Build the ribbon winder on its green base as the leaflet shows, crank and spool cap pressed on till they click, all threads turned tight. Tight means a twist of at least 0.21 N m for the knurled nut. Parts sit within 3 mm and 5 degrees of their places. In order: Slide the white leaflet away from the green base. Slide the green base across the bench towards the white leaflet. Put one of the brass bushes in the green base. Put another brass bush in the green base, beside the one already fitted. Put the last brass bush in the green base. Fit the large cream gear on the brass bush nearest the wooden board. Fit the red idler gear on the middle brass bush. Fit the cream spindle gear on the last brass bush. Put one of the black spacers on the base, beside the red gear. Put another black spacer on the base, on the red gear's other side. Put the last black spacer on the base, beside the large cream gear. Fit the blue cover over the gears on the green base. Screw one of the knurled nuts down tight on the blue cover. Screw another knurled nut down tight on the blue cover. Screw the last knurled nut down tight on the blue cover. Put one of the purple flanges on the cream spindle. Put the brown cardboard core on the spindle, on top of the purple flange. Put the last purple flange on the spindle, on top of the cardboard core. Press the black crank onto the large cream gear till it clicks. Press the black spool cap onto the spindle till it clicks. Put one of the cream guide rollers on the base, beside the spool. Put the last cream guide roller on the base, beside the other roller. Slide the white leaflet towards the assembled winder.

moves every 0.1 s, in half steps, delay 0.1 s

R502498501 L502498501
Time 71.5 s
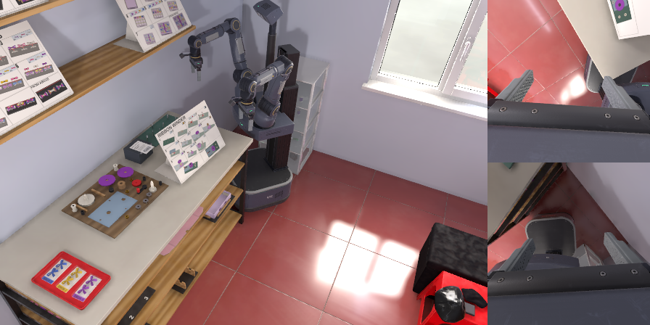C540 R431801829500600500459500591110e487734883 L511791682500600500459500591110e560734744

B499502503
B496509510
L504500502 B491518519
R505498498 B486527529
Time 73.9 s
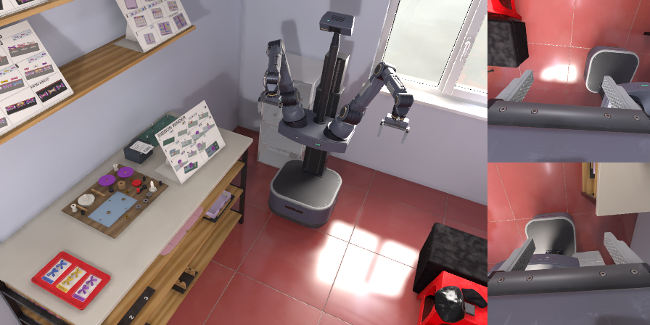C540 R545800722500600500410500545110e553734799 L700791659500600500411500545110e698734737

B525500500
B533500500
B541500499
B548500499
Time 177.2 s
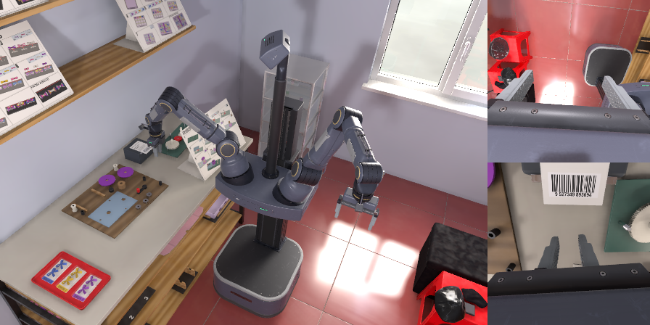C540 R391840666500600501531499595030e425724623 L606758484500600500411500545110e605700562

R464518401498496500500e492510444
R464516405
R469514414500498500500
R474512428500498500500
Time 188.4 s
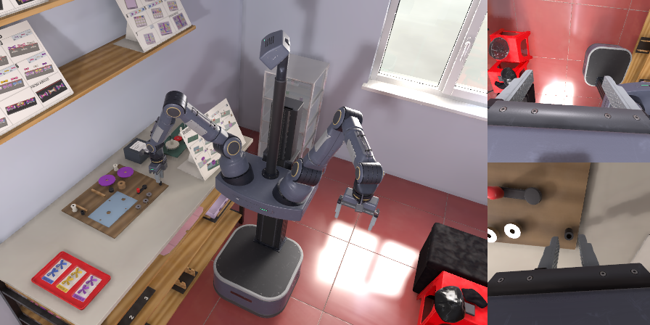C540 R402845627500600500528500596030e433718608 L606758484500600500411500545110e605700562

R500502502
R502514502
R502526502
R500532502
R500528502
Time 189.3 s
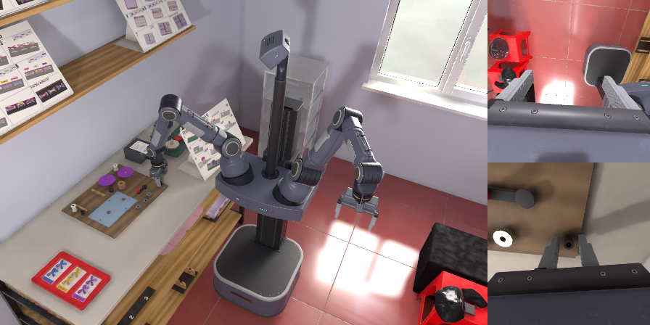C540 R402852627500600500528500596030e428723608 L606758484500600500411500545110e605700562

hold
hold
R502498502
hold
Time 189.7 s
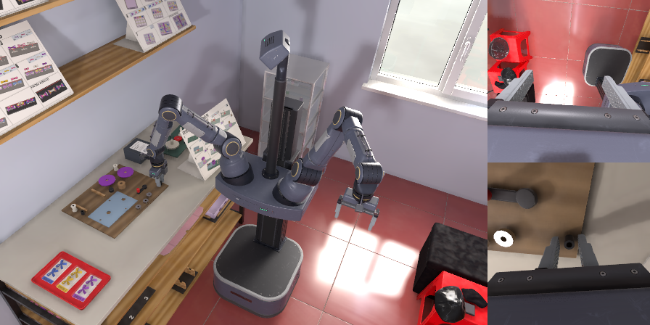C540 R402852627500600500528499596015e428723608 L606758484500600500411500545110e605701562

hold
hold
hold
R499478510
R496460524
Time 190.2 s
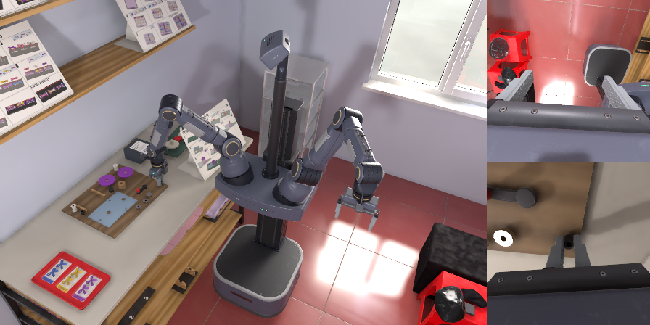C540 R401850628500600500528499596014e429722608 L606758484500600500411500545110e605701562

R488458555498502500500
R481468586498504500500e499494534
R476474604500504500500e489504539
R474478606
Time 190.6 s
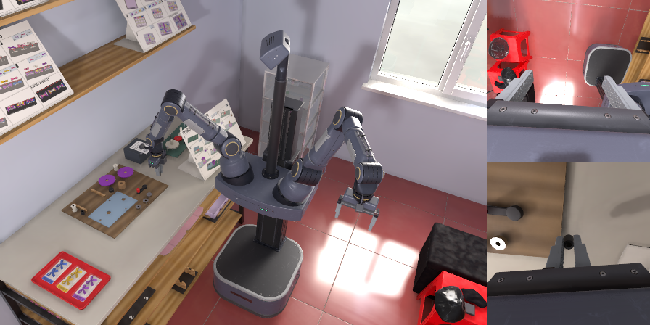C540 R397843645500600500530500595014e430719615 L606758484500600500411500545110e605700562

R479480608502502500500
R483480610500504500500
R489482607
R493484609500504502500
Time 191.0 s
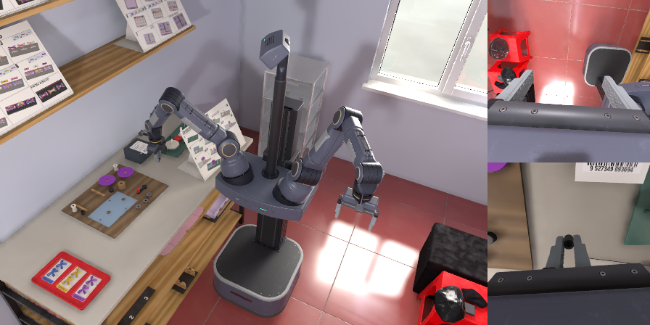C540 R394840666501600500532500595014e426723625 L606758484500600500411500545110e605700562

R497488609
R503488610502504500500
R509492612502504500500
R515492611
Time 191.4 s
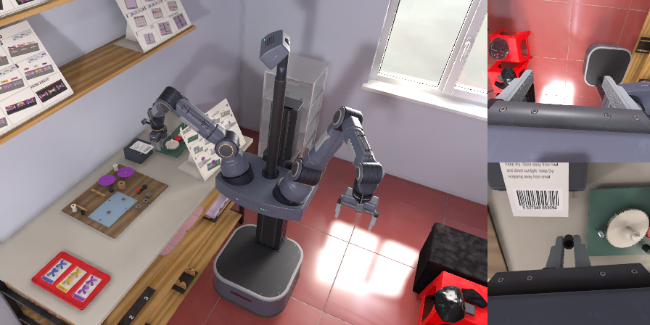C540 R394837689500600500534499594014e423729636 L606758484500600500411500545110e605700562

R517494607500504502500
R517494611e489544561
R517494607500504500500
R516494605
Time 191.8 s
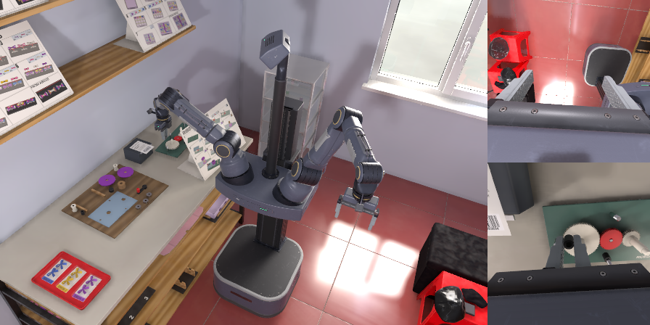C540 R397836712500600500537500593014e421738649 L606757484500600500411500545110e605700562

R515500591500502500500
R514506573500502502500
R508516546
R504522522
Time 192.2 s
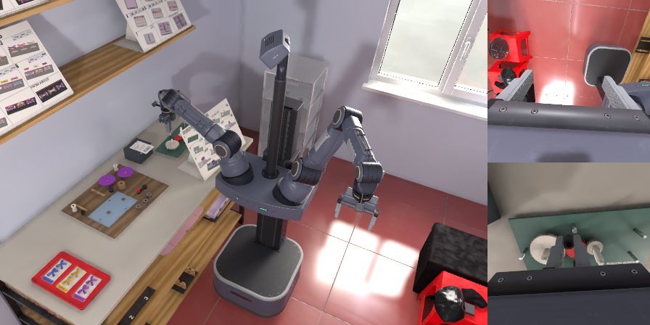C540 R400839728500600500538500593014e422746661 L606757484500600500411500545110e605700562

R500516506
R502506500
R502500498
hold
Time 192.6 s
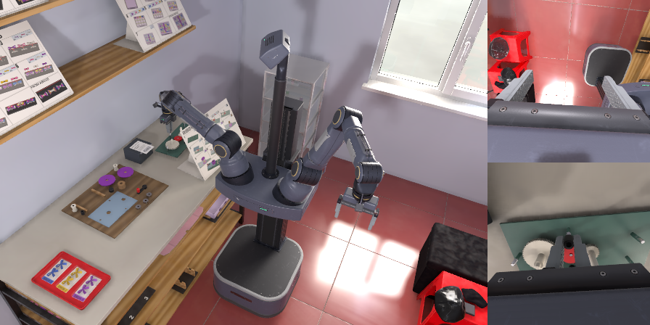C540 R400840729500600500538500593014e422748662 L606757484500600500411500545110e605700562

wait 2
R502500500
R500504500
R500508500
R500510500
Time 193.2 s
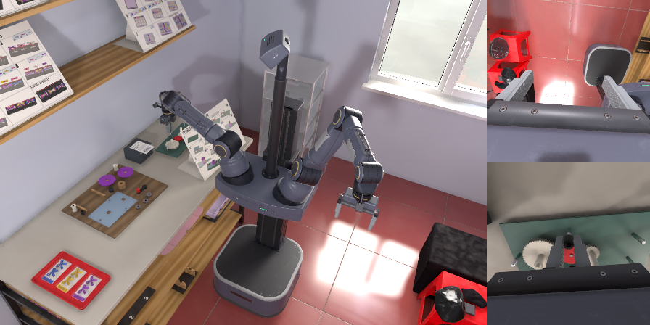C540 R400842729500600500538500593014e422748662 L606757484500600500411500545110e605700562

R502510500
R502510500
R502510500
hold
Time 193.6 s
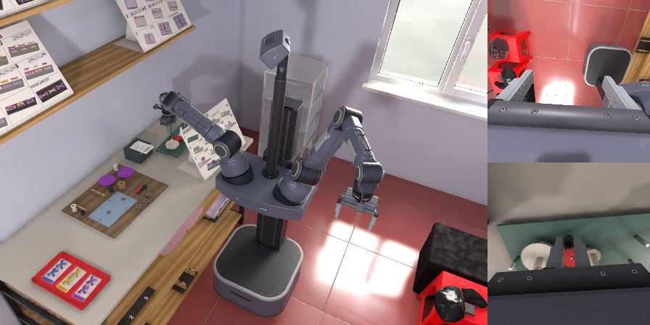C540 R400844729500600500538500593014e422750662 L606757484500600500411500545110e605700562

hold
hold
R500514500
R500530500
R502538500
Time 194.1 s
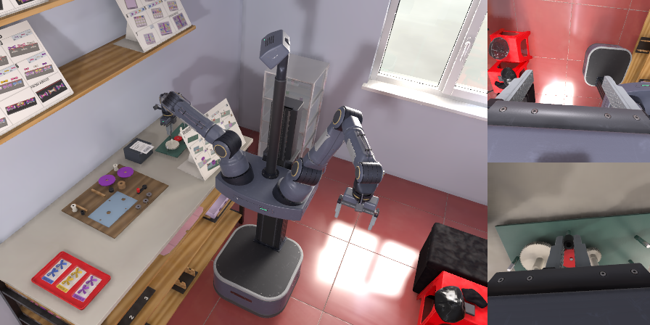C540 R400846729500600500538500593014e421752663 L606757484500600500411500545110e605700562

R502532500500500500510
R502520500
R500506500
hold
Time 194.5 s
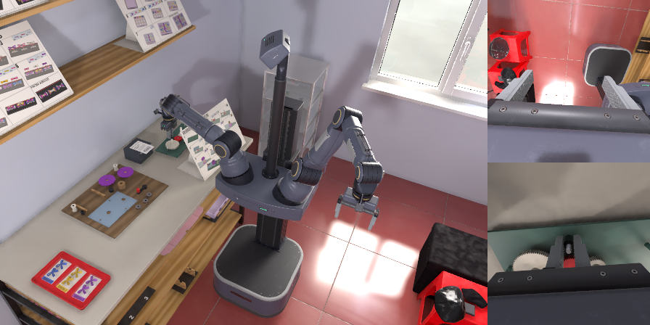C540 R400852729500600500538500593021e421754664 L606757484500600500411500545110e605700562

hold
hold
R502476500
R502448500
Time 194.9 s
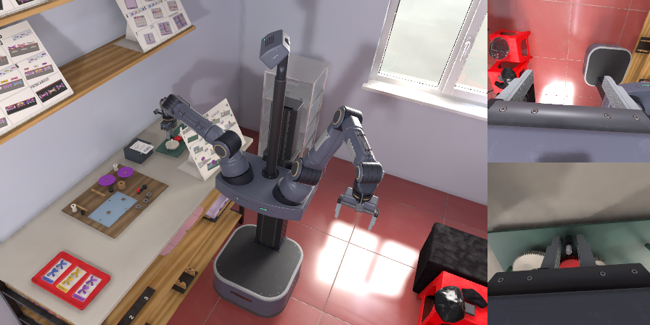C540 R400849729500600500538500593024e421753664 L606757484500600500411500545110e605700562

R500420498
R500406494
R485418467500496500500e503450460
R471440436500490500500
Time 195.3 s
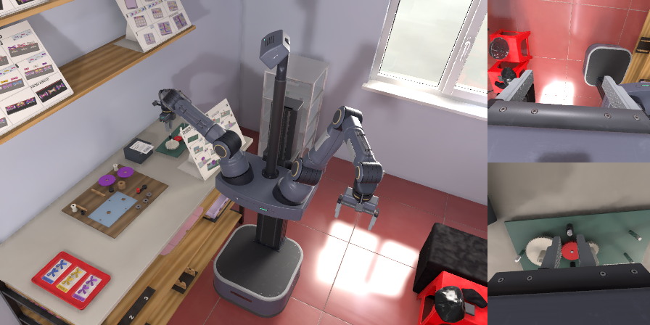C540 R397832724500600500536500593024e423743659 L606757484500600500410500545110e605700562

R457468413500488500500
R454488407500488500500
R452500404500486498500
R454500403500486498500
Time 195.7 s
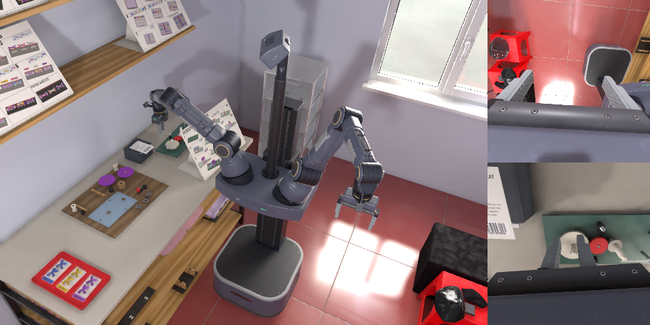C540 R389829707500600500528500596024e422735646 L606757484500600500411500545110e605700562

R452500400500486500500
R452498402500486500500
R452498400498484500500
R452498404498486500500
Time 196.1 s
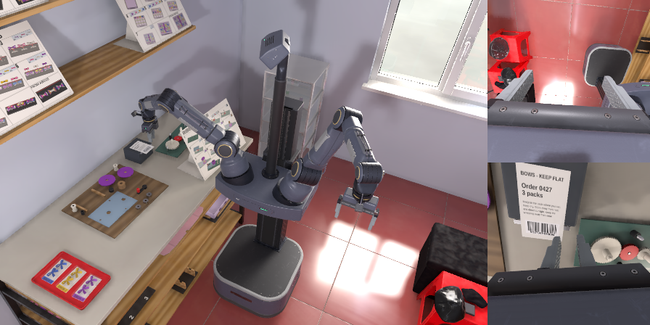C540 R378829686500600500518500598024e422731635 L606757484500600500411500545110e605700562

R452498402500486500500e496494448
R452500402500486500500e496498448
R454500403500486500500e496502454
R452500402498486500500e494506456
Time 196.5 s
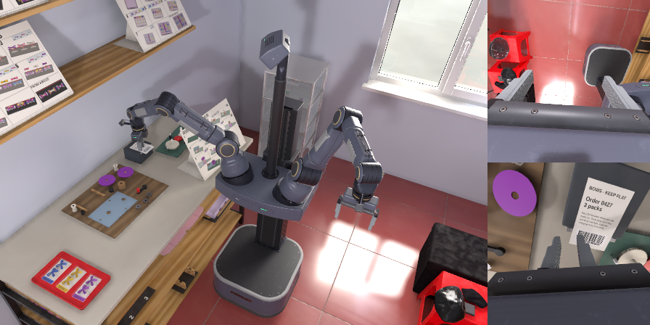C540 R368829665500600501507499600024e421730624 L606758484500600500411500545110e605700562

R454500405498484500500
R459506413500484500500
R468524432500490502500
R478542456
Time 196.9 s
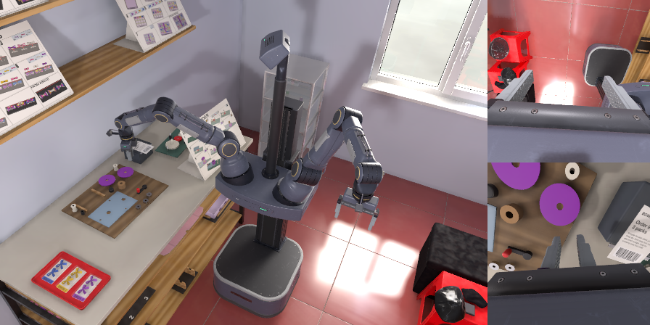C540 R359832647500600500497500600024e419733616 L606758484500600500411500545110e605700562

R491544483
R498534496
R502516502
R502504502
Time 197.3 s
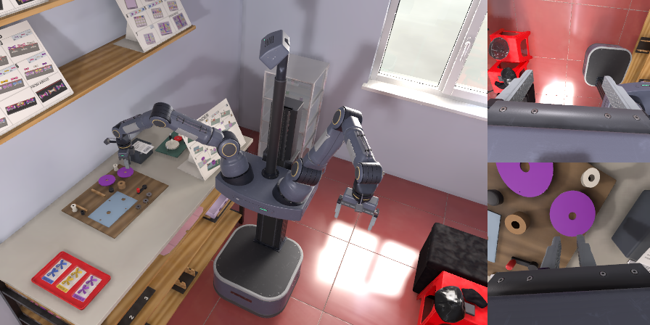C540 R357839644500600500497500600024e416737616 L606758484500600500411500545110e605700562

hold
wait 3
R504496502
R504496504
hold
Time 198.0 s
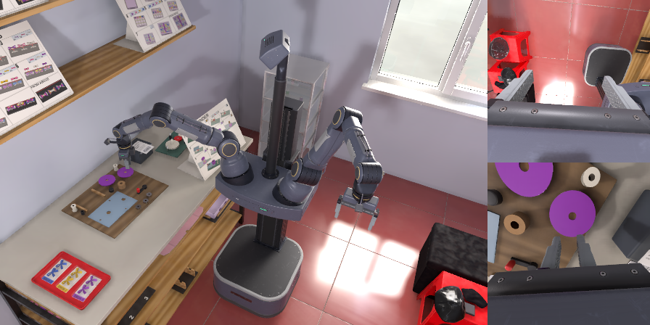C540 R358839644500600500497500600024e416737616 L606758484500600500411500545110e605700562

hold
hold
B504500500
B514500500
B529500501
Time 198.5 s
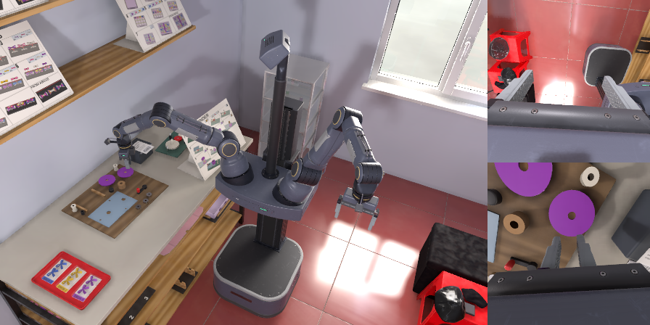C540 R357839643500600500497500600024e415737614 L606757483500600500411500545110e604700560

B543500501
B553500501
B558500501
B558500501
